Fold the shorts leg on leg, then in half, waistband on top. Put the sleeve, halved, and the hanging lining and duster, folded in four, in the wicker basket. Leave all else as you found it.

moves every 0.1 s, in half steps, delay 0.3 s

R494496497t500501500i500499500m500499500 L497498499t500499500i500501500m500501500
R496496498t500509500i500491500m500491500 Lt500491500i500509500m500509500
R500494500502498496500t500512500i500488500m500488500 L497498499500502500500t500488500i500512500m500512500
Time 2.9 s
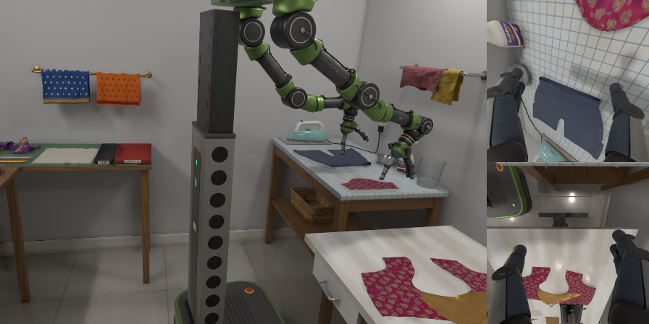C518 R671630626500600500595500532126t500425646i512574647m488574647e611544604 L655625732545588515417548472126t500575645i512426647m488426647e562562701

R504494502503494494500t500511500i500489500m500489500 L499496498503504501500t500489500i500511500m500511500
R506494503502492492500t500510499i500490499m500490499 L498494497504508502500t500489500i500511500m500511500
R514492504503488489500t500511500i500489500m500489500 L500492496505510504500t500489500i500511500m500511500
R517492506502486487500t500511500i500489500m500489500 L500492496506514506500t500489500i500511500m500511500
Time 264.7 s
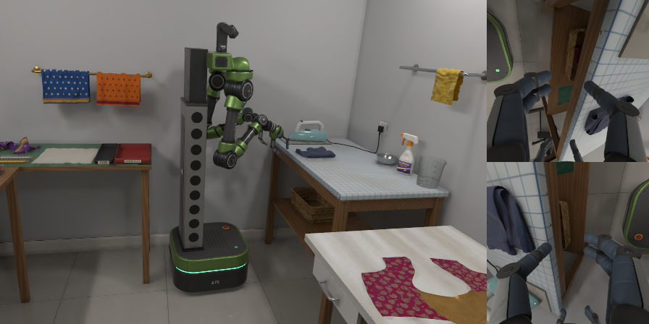C518 R568653804541590512413543474049t500466646i512533647m488532647e483653733 L553653854543590504586457527049t500534646i512467647m488467646e438651860

R500450500e501448502 L500450500e500448500
R498452501e500448500 L497452499e497448499
R498458501e498448497 L497458499e494446501
R497466499e497454495 L497466499e494454501
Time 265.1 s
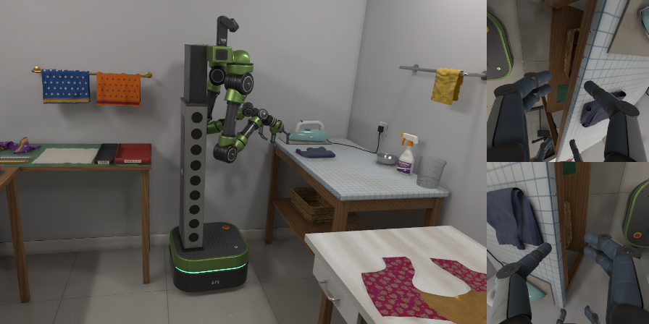C518 R568645804541590512413543474049t500466646i512533647m488532647e483644733 L553645854543590504586457527049t500534646i512467647m488467646e438642860

R499476498e498466497 L500474500e497466499
R499484498e500480500 L500484500e500480500
hold
hold
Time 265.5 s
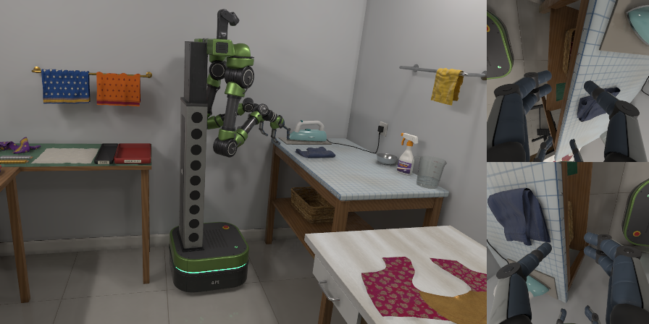C518 R568639804541590512413543474049t500466646i512533647m488532647e483636732 L553639854543590504586457527049t500534646i512467647m488467646e437635860

hold
L497498499
B501497500
B502492500
B503484500
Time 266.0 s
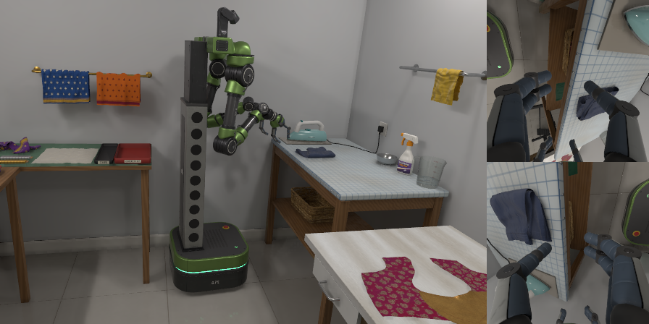C518 R568638804541590512413543474049t500466646i512533647m488532647e483635732 L553638854543590504586457527049t500534646i512467647m488467646e437634860

B504476501
B506469501
B508463501
B509457501
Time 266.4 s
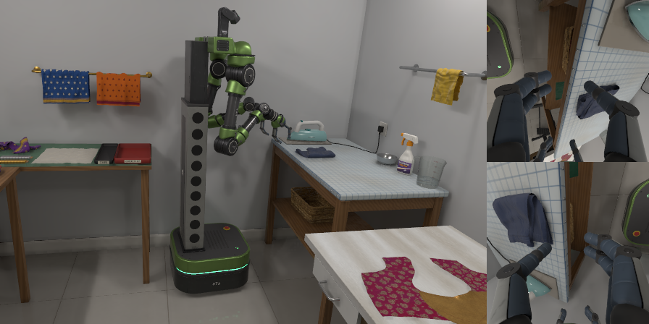C518 R571638799541590512414543474049t500466646i512533647m488532647e486635727 L555638849543590504586457528049t500534646i512467647m488467646e440633855

B510452501
B511447501
B512442501
B512438501
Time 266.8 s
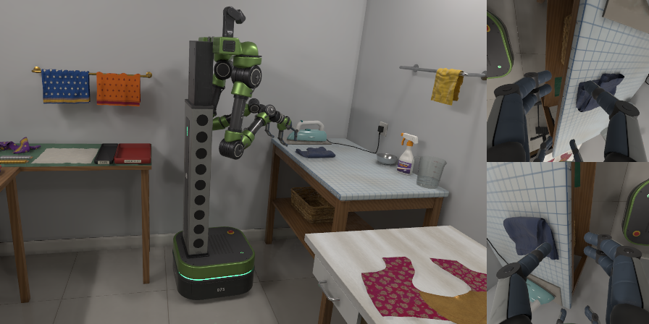C518 R580638782541590512414543474049t500466646i512533647m488532647e495635711 L564638833543590504586457528049t500534646i512467647m488467646e449633838

B513435501
B514432502
B514430502
B514429502
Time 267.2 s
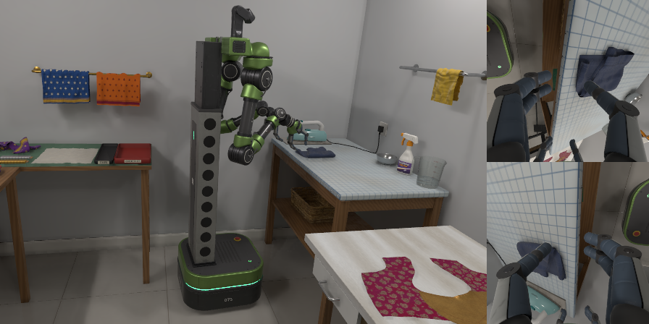C518 R593638759541590513414543473049t500466646i512533647m488532647e508635687 L576638809543590504586457528049t500534646i512467647m488467646e461633815

B514429501
B514430501
B514431501
B514433502
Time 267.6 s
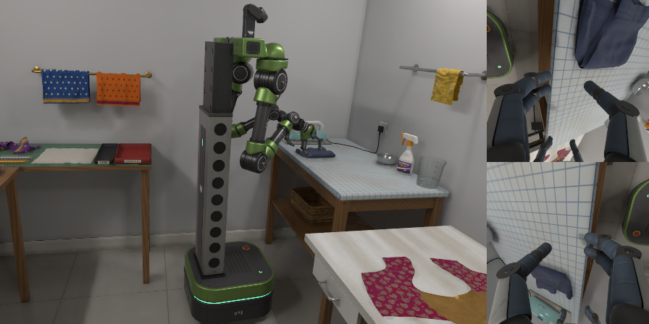C518 R607638732541590513414543473049t500466646i512533647m488532647e523635660 L591638782543590505586457528049t500534646i512467647m488467646e476633787

B513436502
B512439501
B512443501
B511448501
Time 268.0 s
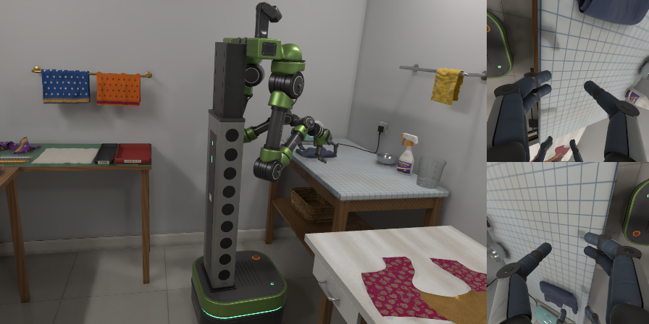C518 R620638709541590513414543473049t500466646i512533647m488532647e534635640 L604638759543590505586457529049t500534646i512467647m488467646e486633767

B510453501
B508459501
B507465501
B505472501
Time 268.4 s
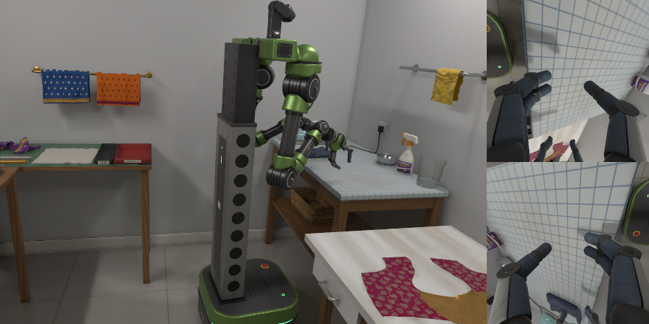C518 R633638686540590513414543472049t500466646i512533647m488532647e549635613 L617638736543590505586457529049t500534646i512467647m488467646e501634740

B504479500
B503486500
hold
hold
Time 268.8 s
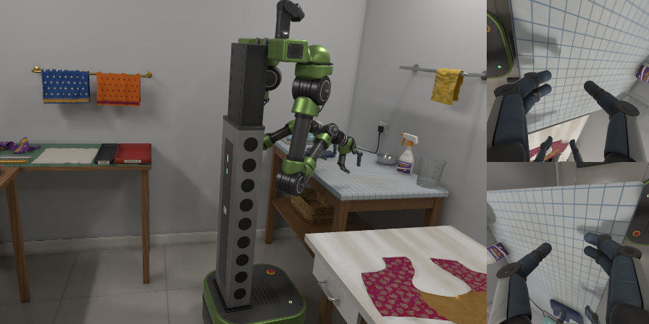C518 R640638674540590514414543472049t500466646i512533647m488532647e555635602 L623638724543590505586457529049t500534646i512467647m488467646e507633729

hold
hold
hold
hold
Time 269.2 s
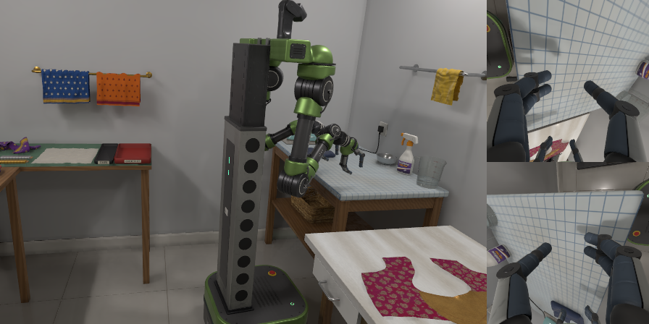C518 R640638674541590513414543472049t500466646i512533647m488532647e556635601 L623638724543590505586457529049t500534646i512467647m488467646e508633727

R499498498
R500492500e500492500 L500490500e500492500
R498478501e500480500 L498478501e500480500
R498464501e500464500 L498464501e500464500
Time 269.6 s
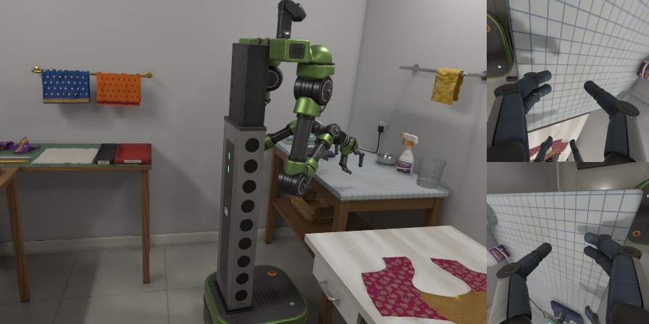C518 R640638673541590513414543472049t500466646i512533647m488532647e556635601 L623638724543590505586457529049t500534646i512467647m488467646e508633727

R497450499e501454502 L497450499e500454500
R499438498e503450505 L499438498e506450499
R499434498e503448505 L499434498e506448499
R500438500e502446503 L499440498e504446500
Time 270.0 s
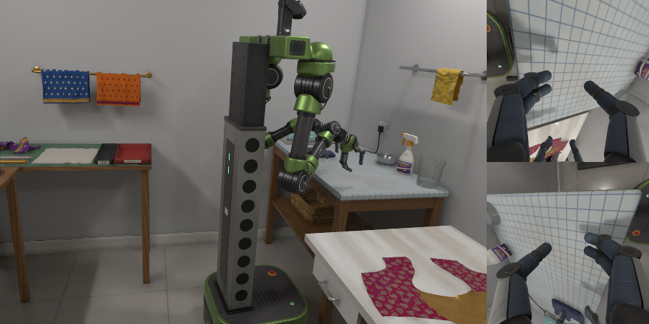C518 R640633674541590513414543472049t500466646i512533647m488532647e556631601 L623633724543590505586457529049t500534646i512467647m488467646e508629727

R500444500e500446500 L498444501e500444500
R498446501e500446500 L498446501e500446500
R497446499e500446500 L498444501e500446500
R497444499e500446500 L499444498e500446500
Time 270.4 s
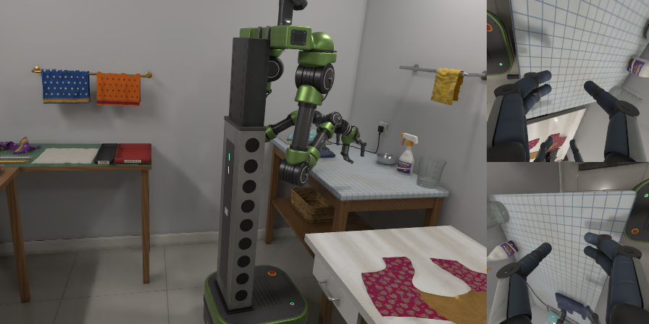C518 R640623674540590513414543472049t500466646i512533647m488532647e557622601 L623623724543590505586457529049t500534646i512467647m488467646e509620727

R499444498e500446500 L499444498e500446500
R499446498e500446500 L499446498e500446500
R499446498e500446500 L499446498e500446500
R499446498e500446500 L499446498e500446500
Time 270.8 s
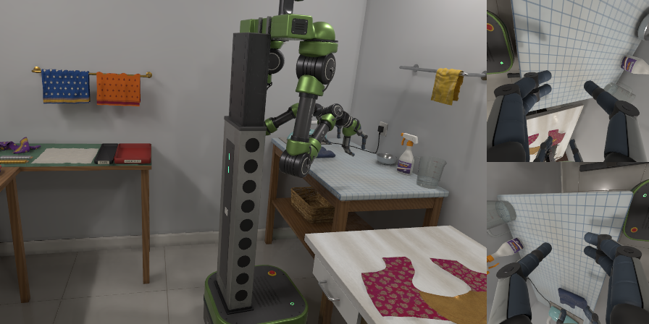C518 R640613674541590513414543472049t500466646i512533647m488532647e557613602 L623613724543590505586457529049t500534646i512467647m488467646e509611727

R498448501e499446498 L500448500e498446501
R498446501e500446500 L498448501e498446501
R498450501e499446498 L498450501e496446500
R499458498e494444494 L497458499e492444502
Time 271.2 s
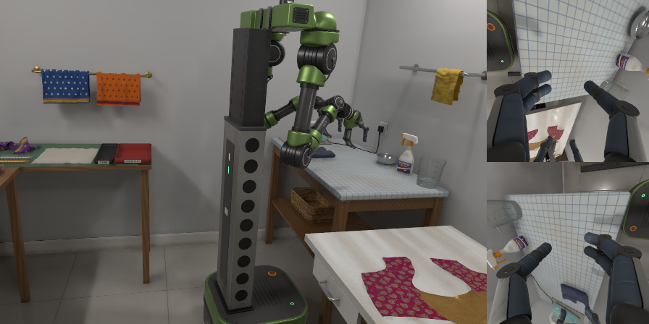C518 R640605674541590513414543472049t500466646i512533647m488532647e557604601 L623605724543590505586457529049t500534646i512467647m488467646e509602727

R499472498e494458494 L497472499e492458502
hold
hold
hold
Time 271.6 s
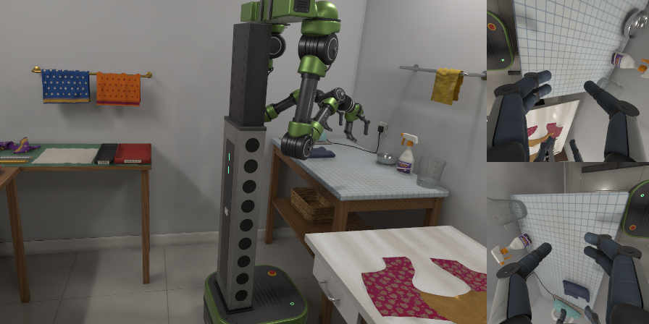C518 R640597674541590513414543472049t500466646i512533647m488532647e556595601 L623597724543590505586457529049t500534646i512467647m488467646e508593727

hold
R501494502
R505490501
R513480502502502499500
R520472502
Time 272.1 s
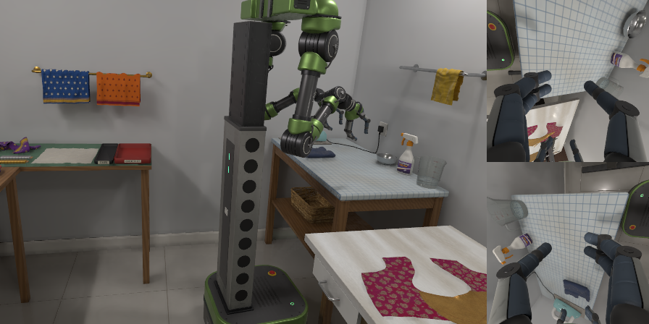C518 R640597674541590513414543472049t500466646i512533647m488532647e556594601 L623597724543590505586457529049t500534646i512467647m488467646e508592727

R527460503501504497500
R535450505501504497500
R543438507501506497500
R552428510501508495500
